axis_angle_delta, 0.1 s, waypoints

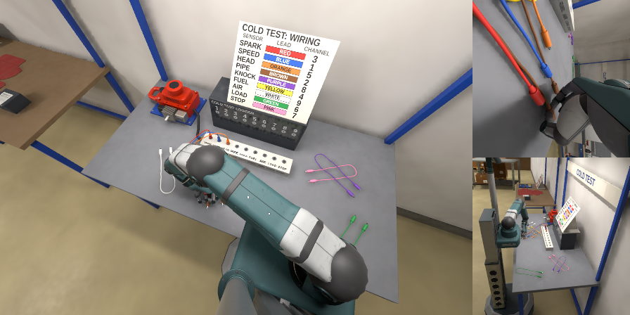R 159 389 5, -55 -24 -80, 36 -93 4, 2, tips 19 34 106, 18 58 108, 7 44 67. Base. Head 21 61. Camera 1 196 840, 45 17 -88, 35 -94 0

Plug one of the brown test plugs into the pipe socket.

position: 0.0 0.0 1.2; rotation: 0.73 -0.59 -0.34 0.6; gripper: 0.0; thumb: 0.0 0.6 -0.4; index: 0.2 -0.8 -0.5; middle: 0.0 0.0 -0.3
base: 0.0 0.0 0.0
head: -0.7 -0.3
